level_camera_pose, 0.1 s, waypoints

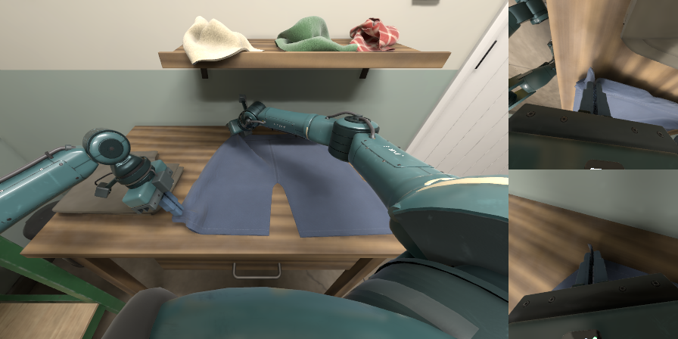R -82 419 681, -42 68 60, 82 0 57, 5. L -194 397 278, 35 94 -1, 0 1 100, 3. Base. Head -27 43. Camera 1215, 0 68 73, 100 0 0
R479605420458568560582500557005 L451599320535594499500501600003 B500500500 E500500

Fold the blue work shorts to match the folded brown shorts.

R480603420458568560582500557000 L454596320533594499500501600001 E504501
